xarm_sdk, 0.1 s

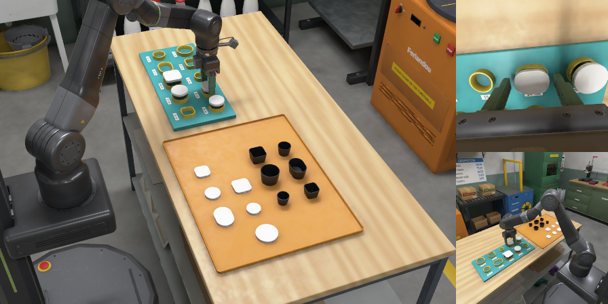R 579 250 871, 0 0 -100, -1 -100 0, 68. Base. Camera 68 -1273 2015, 27 69 -67, 94 -35 1
arm.set_servo_cartesian([578.6, 249.8, 871.4, -180.0, 0.1, -0.8])
arm.set_gripper_position(529)
base.move(0.0, 0.0, 0.0)

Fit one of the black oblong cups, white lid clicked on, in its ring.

arm.set_servo_cartesian([578.6, 250.1, 874.4, -180.0, 0.1, -0.8])
